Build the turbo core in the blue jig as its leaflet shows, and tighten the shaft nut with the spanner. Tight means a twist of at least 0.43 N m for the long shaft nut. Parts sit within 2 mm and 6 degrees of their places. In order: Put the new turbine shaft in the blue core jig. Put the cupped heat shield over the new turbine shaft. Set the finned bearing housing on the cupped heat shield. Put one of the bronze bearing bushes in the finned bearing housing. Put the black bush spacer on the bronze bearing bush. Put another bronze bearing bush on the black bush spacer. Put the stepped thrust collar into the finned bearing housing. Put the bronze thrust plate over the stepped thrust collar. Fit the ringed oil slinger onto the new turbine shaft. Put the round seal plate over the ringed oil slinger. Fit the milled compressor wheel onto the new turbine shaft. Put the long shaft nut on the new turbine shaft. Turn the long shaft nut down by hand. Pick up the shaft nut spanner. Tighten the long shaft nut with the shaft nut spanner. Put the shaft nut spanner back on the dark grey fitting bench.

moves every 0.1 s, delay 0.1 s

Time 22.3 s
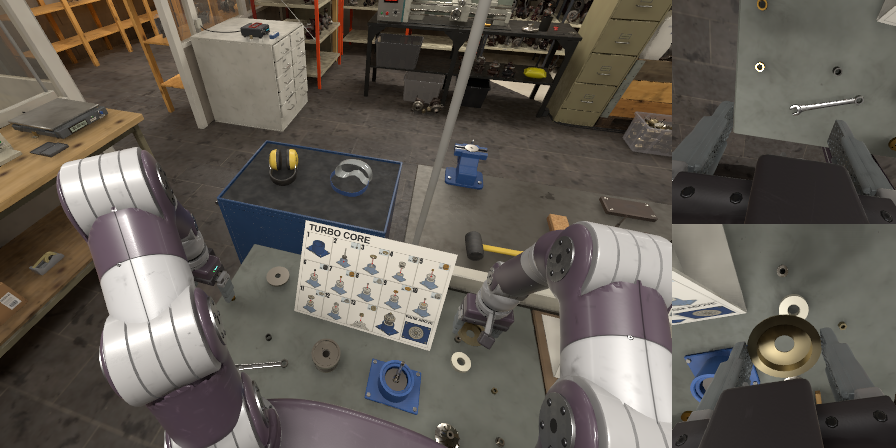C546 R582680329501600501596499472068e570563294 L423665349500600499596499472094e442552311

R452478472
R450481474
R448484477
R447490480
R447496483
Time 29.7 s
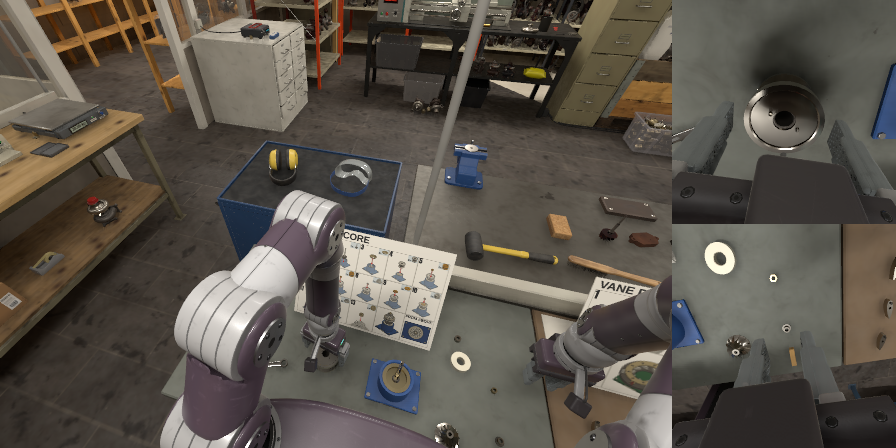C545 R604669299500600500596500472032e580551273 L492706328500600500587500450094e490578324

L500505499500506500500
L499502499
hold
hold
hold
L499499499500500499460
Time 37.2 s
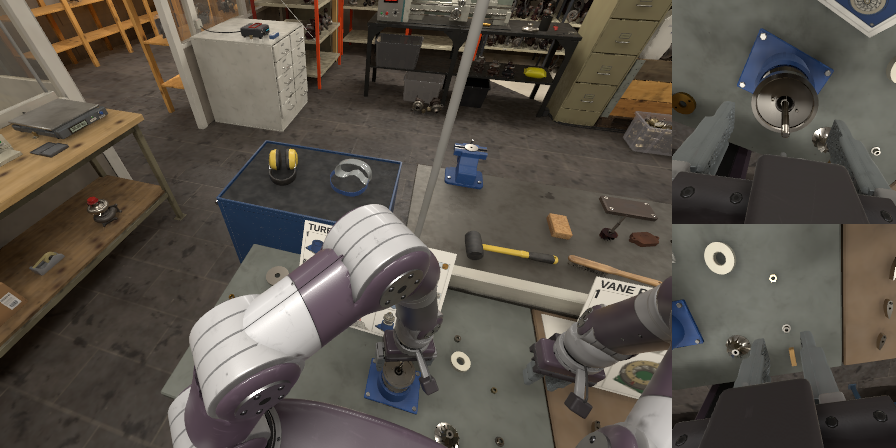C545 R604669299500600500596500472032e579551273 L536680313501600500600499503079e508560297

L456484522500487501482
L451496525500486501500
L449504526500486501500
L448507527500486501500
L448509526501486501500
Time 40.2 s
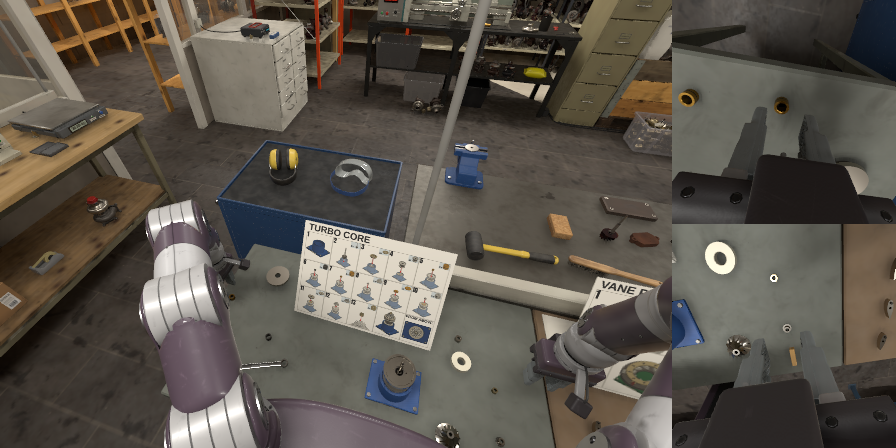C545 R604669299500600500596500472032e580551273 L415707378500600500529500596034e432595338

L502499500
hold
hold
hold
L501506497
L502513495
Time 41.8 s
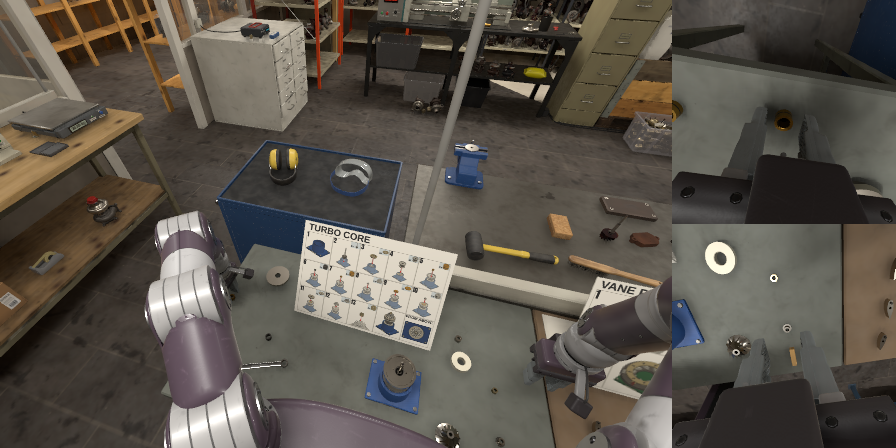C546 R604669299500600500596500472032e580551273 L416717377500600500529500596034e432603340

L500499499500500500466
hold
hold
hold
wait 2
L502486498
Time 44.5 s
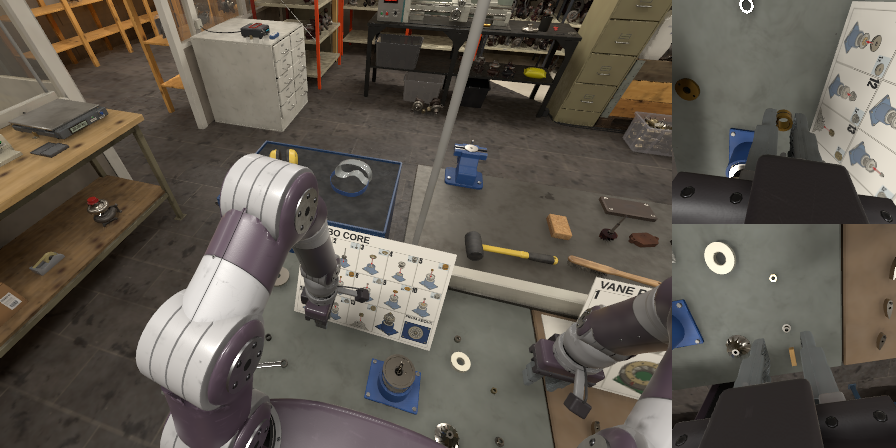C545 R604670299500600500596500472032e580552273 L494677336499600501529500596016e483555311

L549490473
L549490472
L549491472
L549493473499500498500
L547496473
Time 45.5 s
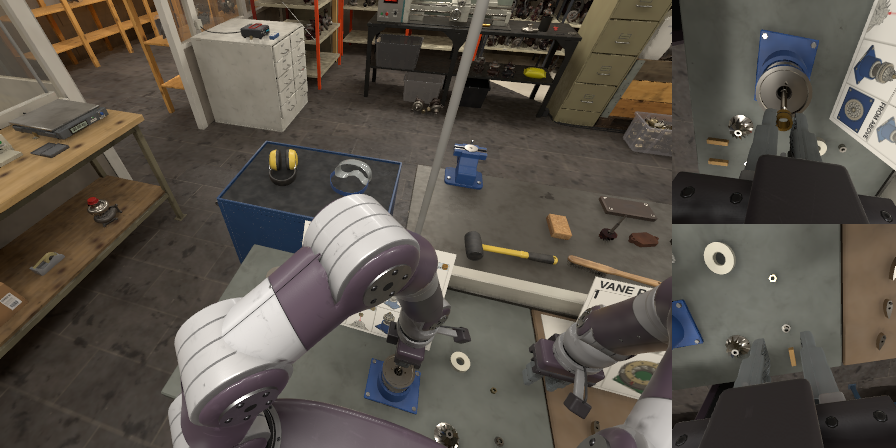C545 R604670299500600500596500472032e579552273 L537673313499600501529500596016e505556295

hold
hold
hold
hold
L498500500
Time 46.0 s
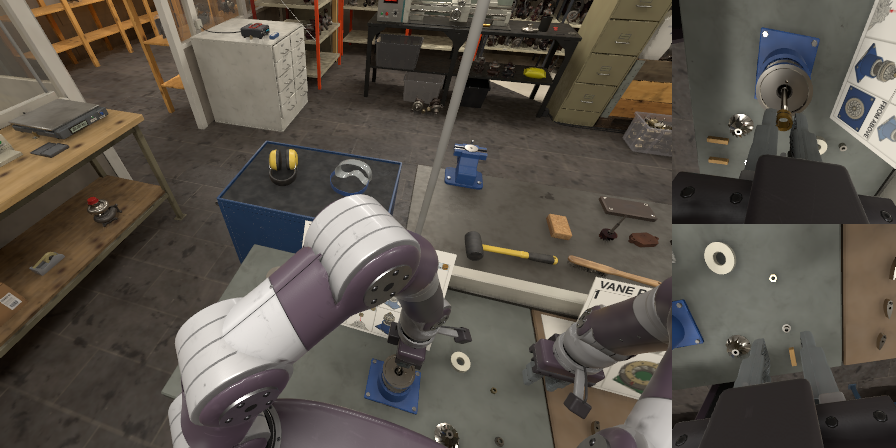C545 R604670299500600500596500472032e579552273 L537673313500600500529500596016e505556294

hold
hold
hold
L499501498
L499504498
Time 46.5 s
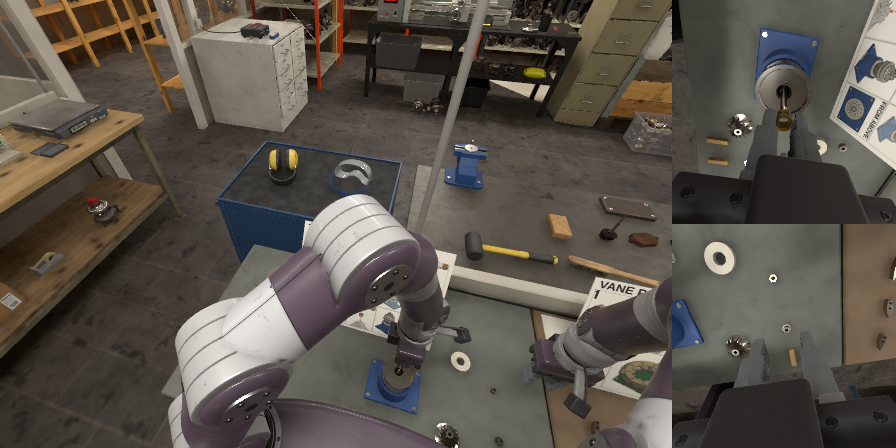C545 R604670299500600500596500472032e579552273 L537674313500600500529500596016e505556295

L499508498500501500500
L498511499
L498519500
L499526500
L499529499
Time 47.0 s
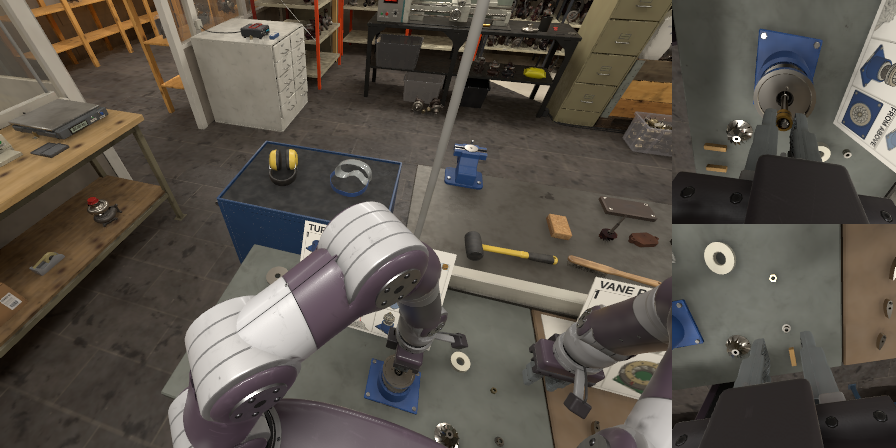C545 R604670299500600500596500472032e579552273 L537681313499600500530500595016e508560296

L499526499
L498519499
L499513499
L498508499
L498504499
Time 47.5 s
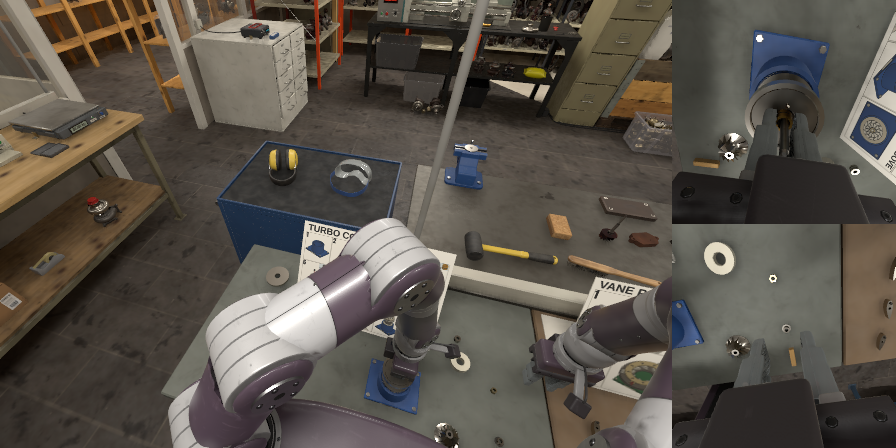C545 R604670299500600500596500472032e579552273 L537692313500600500530500595016e514569299

L498502499
hold
hold
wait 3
L498499499500500500512
hold
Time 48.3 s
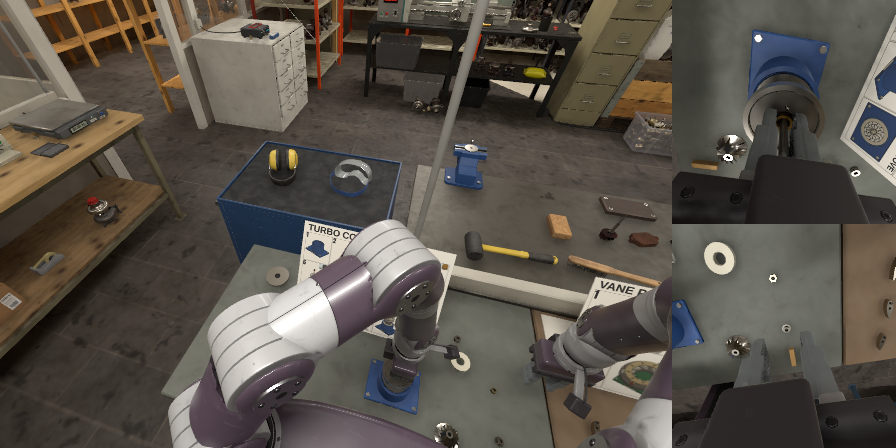C545 R604670299500600500596500472032e579552273 L537693313500600500530500595016e514570300

hold
L499498499
hold
hold
hold
L498487499
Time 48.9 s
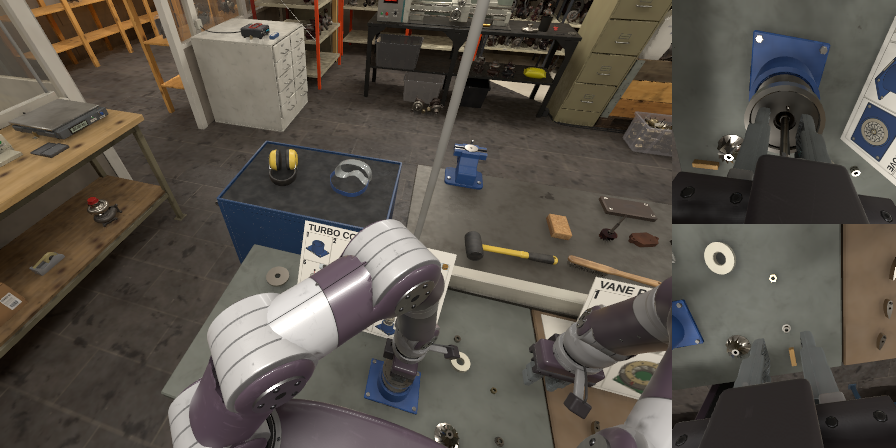C545 R604670299500600500596500472032e579552273 L537692313500600500530500595028e515569300

L498473499
L497459500
L492456501500500500506
L476470508
L458491515
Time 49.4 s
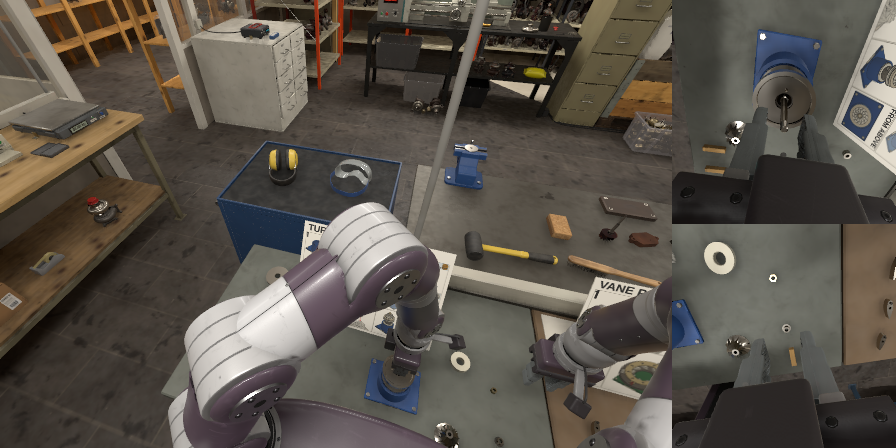C545 R604670299500600500596500472032e579552273 L536678313500600501530499595034e507558296

L449506519
L447513519
L448517518
L449518518
L449519518
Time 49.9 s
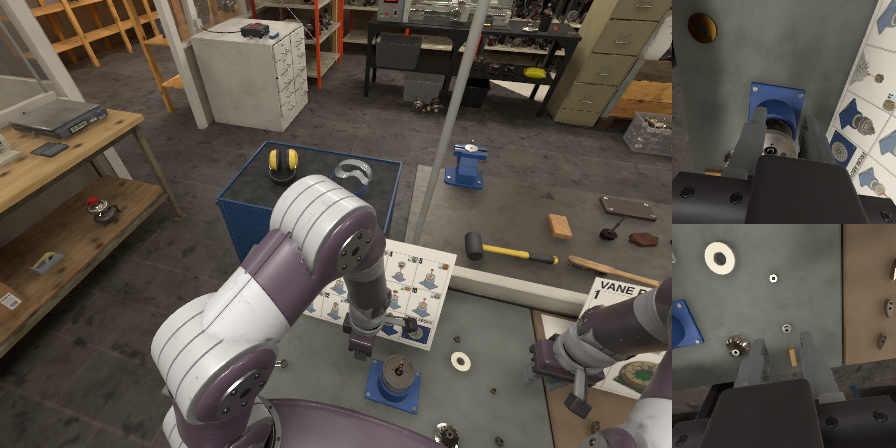C545 R604670299500600500596500472032e580552273 L513680322501600500530500595034e495556304

L448520518
L448521518
Re500500499 L448521517501500502500e472517532
L449521517
L449521517
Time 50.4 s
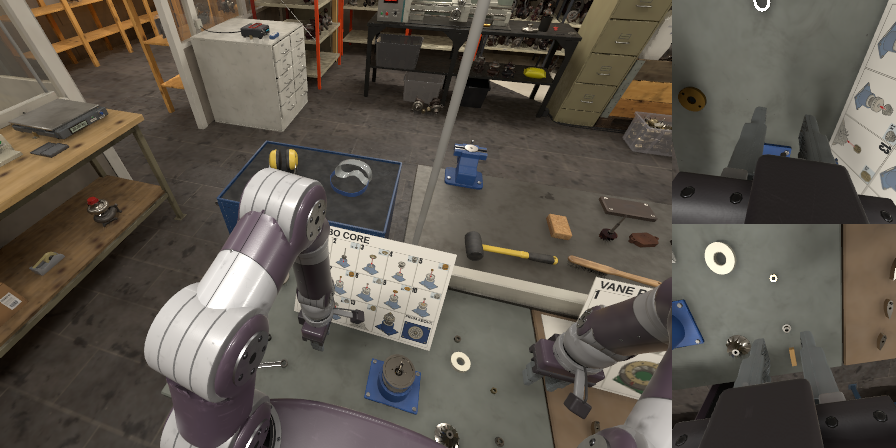C545 R604670299500600500596500472032e580552273 L490689330501600499530501595034e482564319

L450520518
L450519519
L451519520
L453518520
L460515517
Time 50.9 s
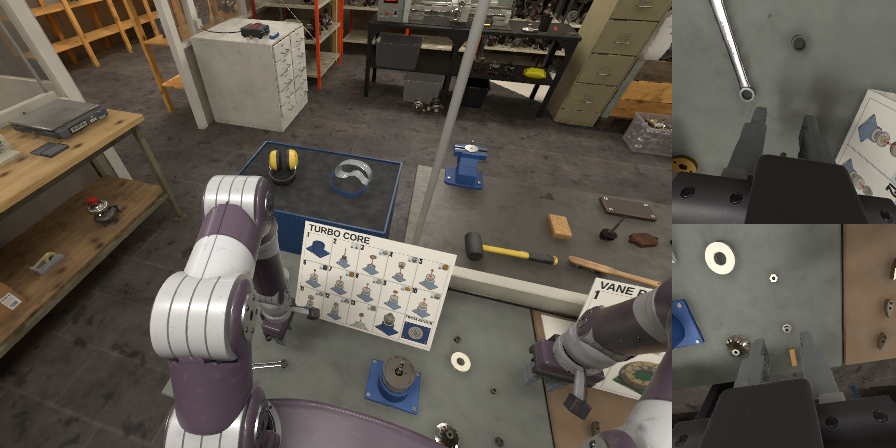C545 R604670299500600500596500472032e580552273 L463702339500600500530500595034e463575331

L469511513
L482505508
hold
hold
hold
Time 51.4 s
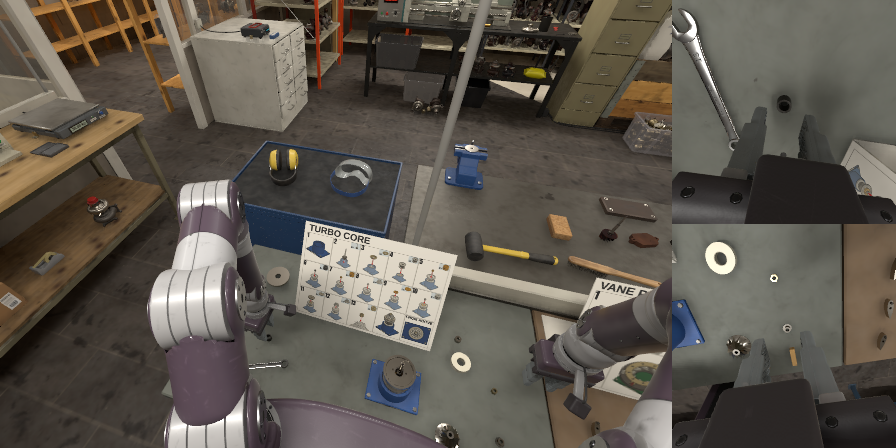C546 R604670299500600500596500472032e580552272 L450708344500600500530500595034e452581335

hold
hold
hold
L500499501
hold
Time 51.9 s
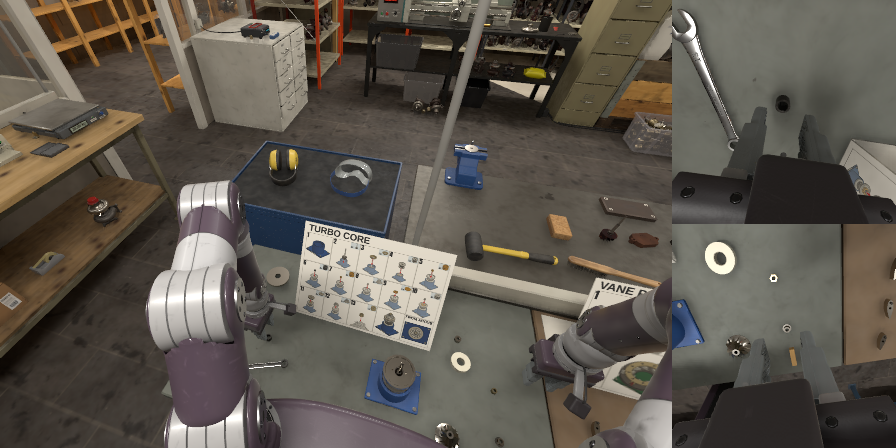C545 R604670299500600500596500472032e580552273 L450708345500600500530500595034e452581335

hold
hold
L500507498
L500514497
L500518497
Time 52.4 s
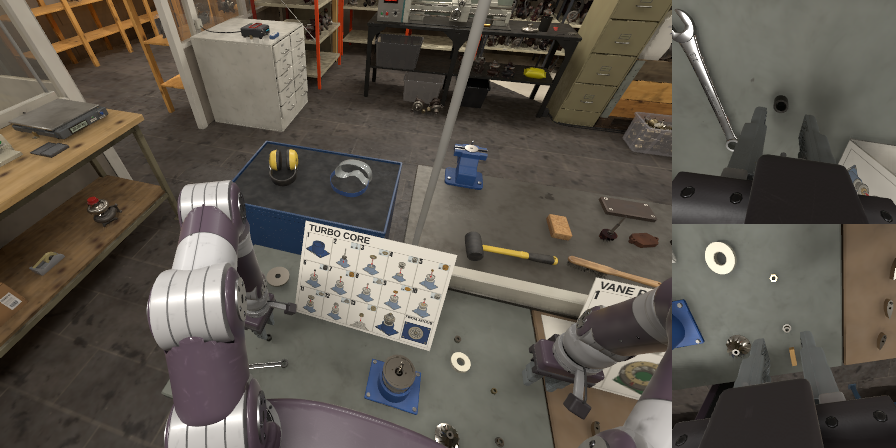C545 R604670299500600500596500472032e580552273 L450709345500600500530500595034e452582335

L500518498
L500514499
L500509499
L500505499
L500503500
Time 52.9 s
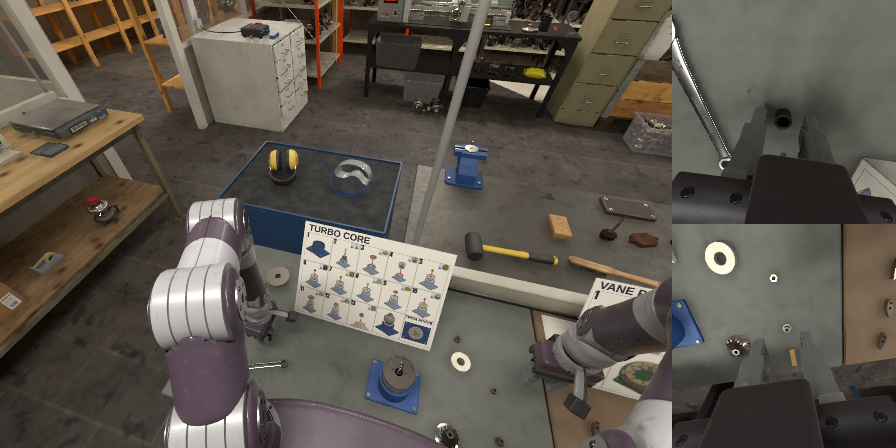C545 R604670299500600500596500472032e580552273 L450717344500600500530500595034e452590335

L500501499
hold
hold
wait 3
L500499498
hold
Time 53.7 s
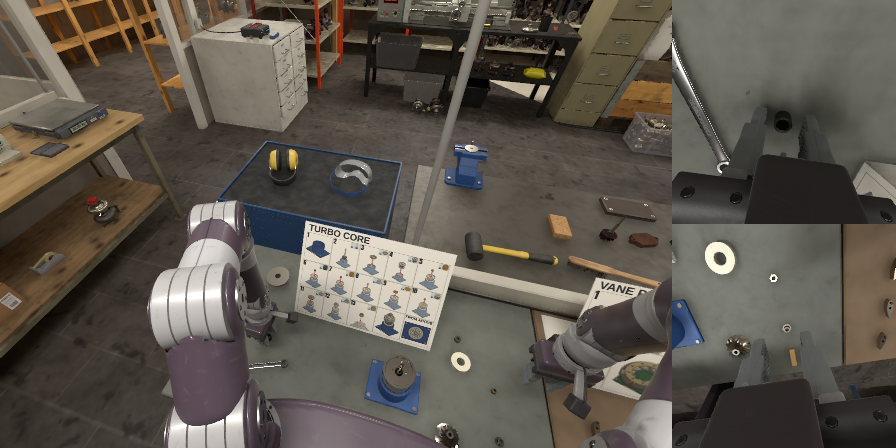C545 R604670299500600500596500472032e580552273 L450718344500600500530500595034e452591335

hold
hold
L500500499500500500466
hold
hold
hold
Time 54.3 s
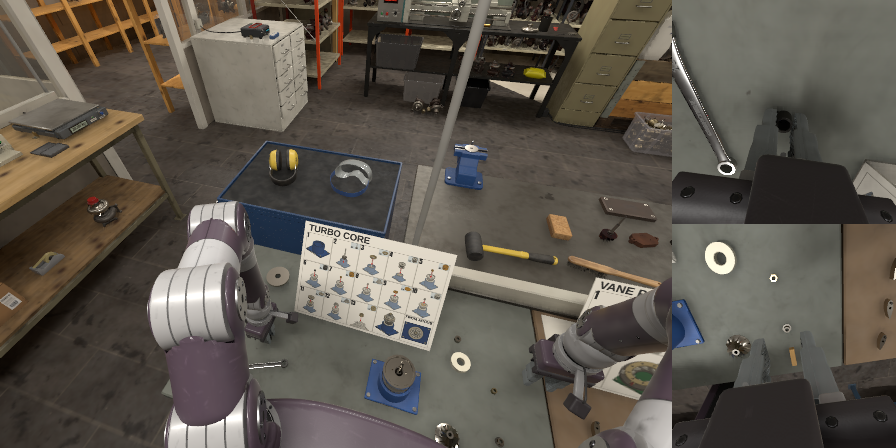C545 R604670299500600500596500472032e580552273 L450718344500600500530500595016e452591334

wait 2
L504487497
L511475495
L523467490
L535465485
L544465482
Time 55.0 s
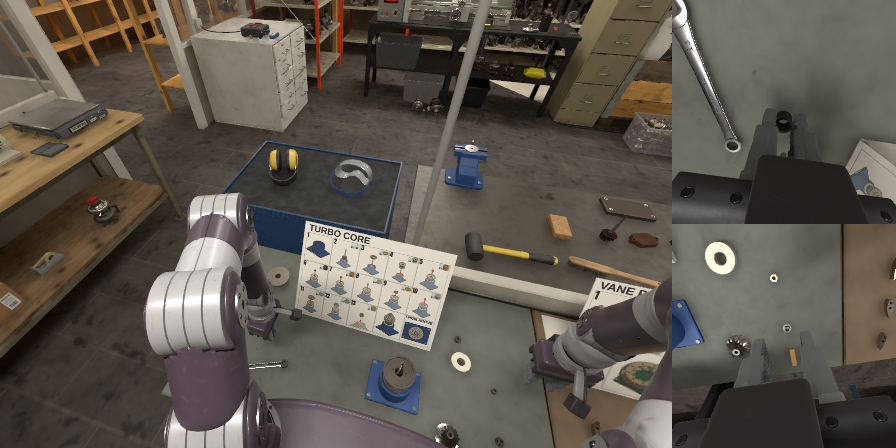C546 R604670299500600500596500472032e580552272 L453712343500600500530500595016e456583331

L547467480
L548469479
L548472478
L549472479499500499500
L549473479
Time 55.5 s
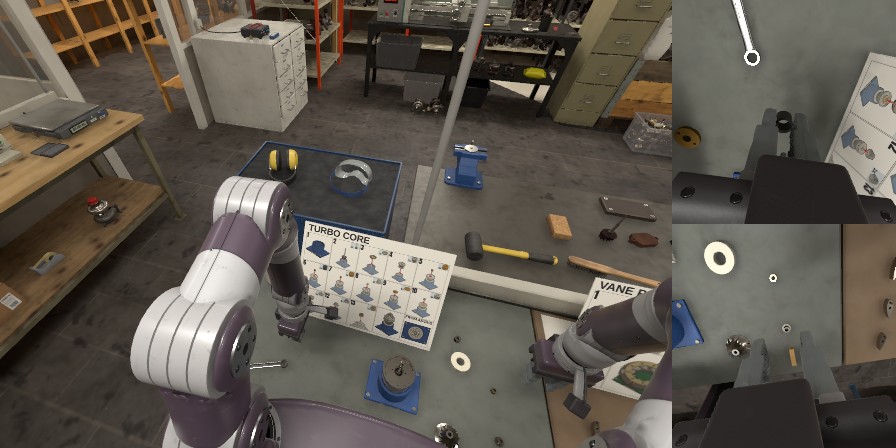C545 R604670299500600500596500472032e580552273 L478693335499600501530500595016e475567319

L550473479
L550474479
L551475479499500498500
L551475479
L551477480
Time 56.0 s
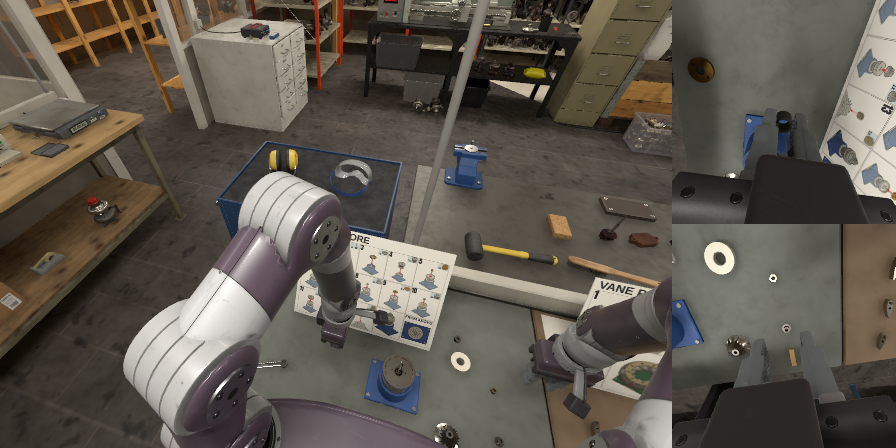C545 R604670299500600500596500472032e579552273 L503679325499600501530499595016e489556304

L552479480
L553483479
L551488480
L541501484
L527511489
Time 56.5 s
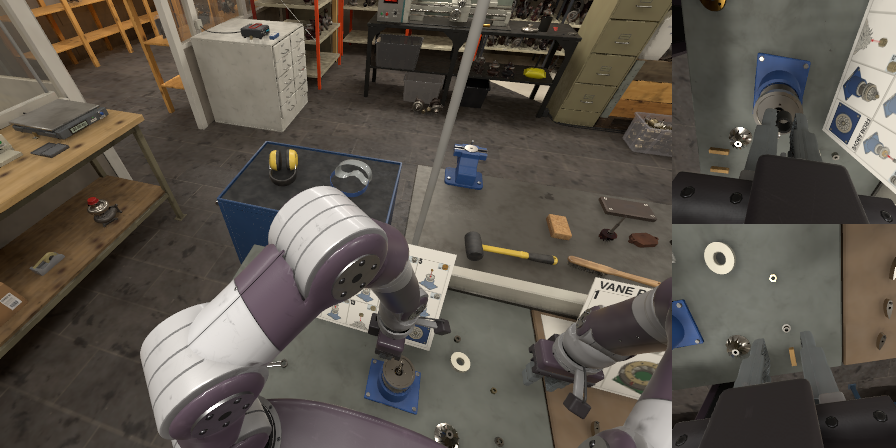C545 R604670299500600500596500472032e579552273 L530670315499600501530499595016e499553294

L512510494
L503504498
hold
hold
hold
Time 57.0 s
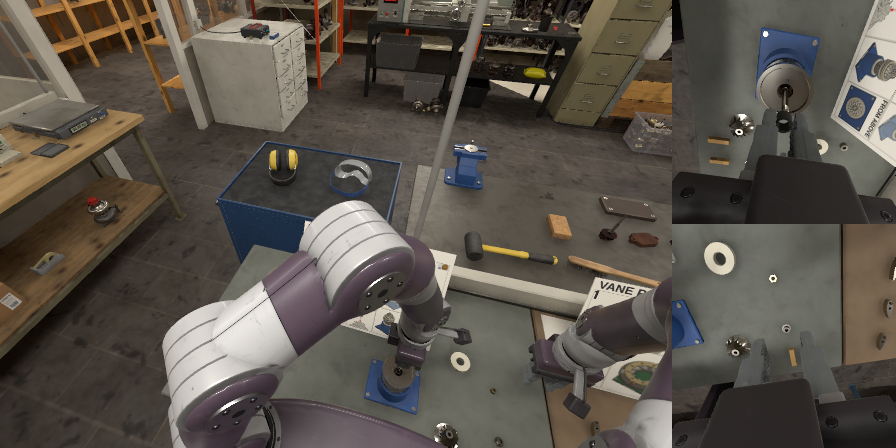C545 R604670299500600500596500472032e579552273 L537674313500600500530500595016e504557294

hold
L499502499
L499505500
L499508500
L498511500
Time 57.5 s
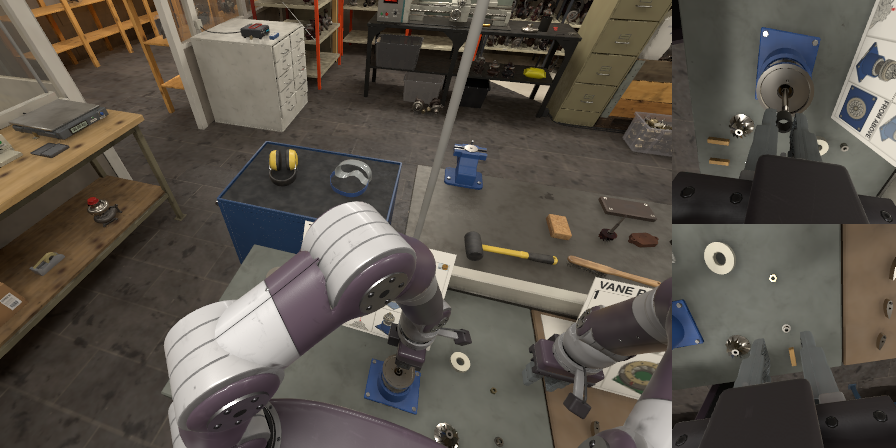C545 R604670299500600500596500472032e579552273 L537675313500600500530500595016e505558294

L499519499
L499526499
L499528499
L499526500
L498520500
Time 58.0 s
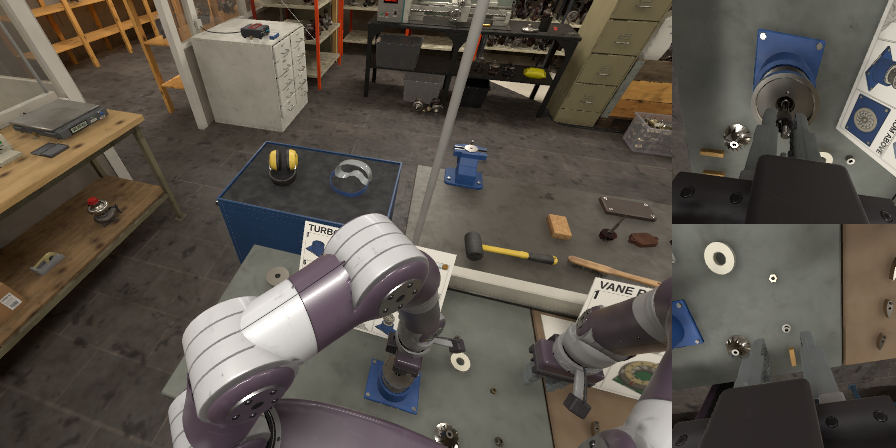C545 R604670299500600500596500472032e579552273 L537685313499600500530500595016e510565297

L498513499
L499508499
L499505499
hold
hold
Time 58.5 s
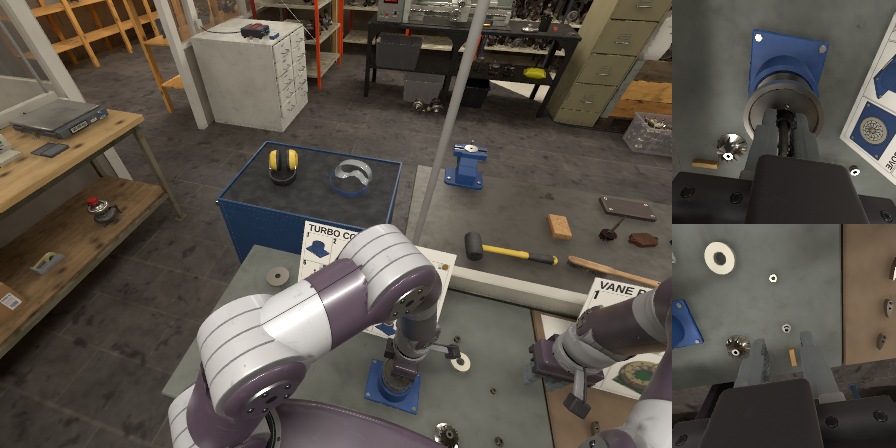C545 R604670299500600500596500472032e580552273 L537693313500600500530500595016e514570299

hold
hold
L499499499500500500512
hold
hold
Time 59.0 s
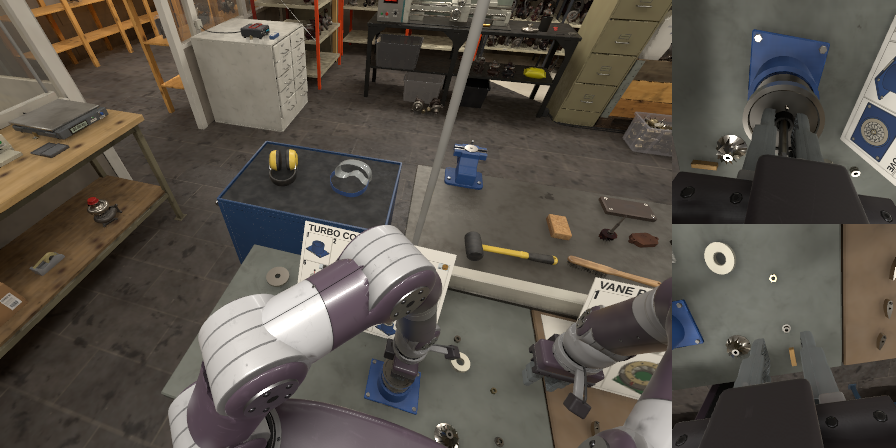C545 R604670299500600500596500472032e579552273 L537693313499600500530500595028e513571299

hold
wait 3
L498499499
L497499499
hold
hold
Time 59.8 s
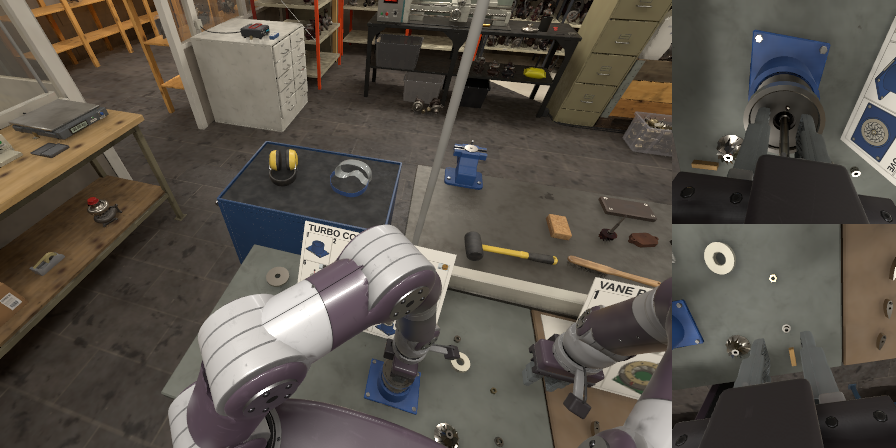C545 R604670299500600500596500472032e579552273 L537693313499600500530500595028e513571299

hold
L498487499
L498472499
L497458500
L491453501500500500506
L473467507
